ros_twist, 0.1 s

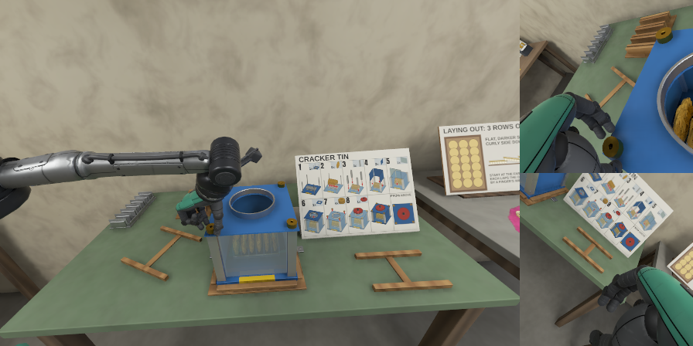R 370 -370 241, 0 1 -100, 86 50 1, 31, tips 15 24 124, 23 70 125, 7 70 125, -10 40 66, -22 39 59. L 428 302 210, 0 0 -100, -21 -98 0, 34, tips 13 -22 124, 24 -70 125, 6 -71 125, -10 -40 66, -21 -39 59. Base. Head 23 17. Camera 160 36 513, 82 38 -43, 39 -92 -6

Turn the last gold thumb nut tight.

right_twist: {linear: {x: 0.000, y: 0.000, z: 0.000}, angular: {x: 0.00, y: 0.00, z: 0.00}}
right_gripper: {position: 0.031}
right_thumb: {thumb_x: 0.000, thumb_y: 0.000, thumb_z: 0.000}
right_index: {index_x: 0.000, index_y: 0.000, index_z: 0.000}
right_middle: {middle_x: 0.000, middle_y: 0.000, middle_z: 0.000}
right_ring: {ring_x: 0.000, ring_y: 0.000, ring_z: 0.000}
right_little: {little_x: 0.000, little_y: 0.000, little_z: 0.000}
left_twist: {linear: {x: 0.000, y: 0.000, z: 0.000}, angular: {x: 0.00, y: 0.01, z: -0.04}}
left_gripper: {position: 0.029}
left_thumb: {thumb_x: 0.000, thumb_y: 0.000, thumb_z: 0.000}
left_index: {index_x: 0.000, index_y: 0.000, index_z: 0.000}
left_middle: {middle_x: 0.000, middle_y: 0.000, middle_z: 0.000}
left_ring: {ring_x: 0.000, ring_y: 0.000, ring_z: 0.000}
left_little: {little_x: 0.000, little_y: 0.000, little_z: 0.000}
cmd_vel: {linear: {x: 0.000, y: 0.000}, angular: {z: 0.00}}
head: {pan: 0.00, tilt: 0.00}
